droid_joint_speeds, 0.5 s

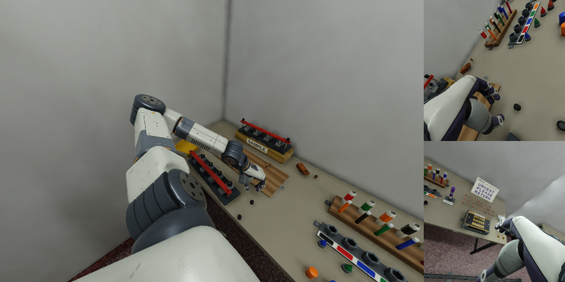R joints -51 83 106 110 96 -107 13, 337 -499 434, 0 0 -100, 100 0 0, 96, tips 15 -12 123, 21 106 124, 4 106 125, -13 107 122, -28 104 102. L joints 37 97 -64 129 57 -32 31, 400 359 75, 0 0 -100, -94 33 0, 28, tips 15 -25 124, 24 -68 126, 6 -68 125, -10 -41 66, -21 -39 60. Torso joints 736. Base. Head 67 36. Camera 85 80 608, 32 74 -59, 92 -40 0

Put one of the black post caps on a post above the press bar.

[0.00, 0.00, 0.00, 0.00, 0.00, 0.00, 0.00, 0.00, 0.000, 0.000, 0.000, 0.000, 0.000, 0.000, 0.000, 0.000, 0.000, 0.000, 0.000, 0.000, 0.000, 0.000, 0.000, -0.07, -0.17, -0.09, -0.03, -0.31, 0.01, 0.14, 0.71, 0.000, 0.000, 0.000, 0.000, 0.000, 0.000, 0.000, 0.000, 0.000, 0.000, 0.000, 0.000, 0.000, 0.000, 0.000, 0.000, 0.000, 0.000, 0.000, 0.00, 0.00]
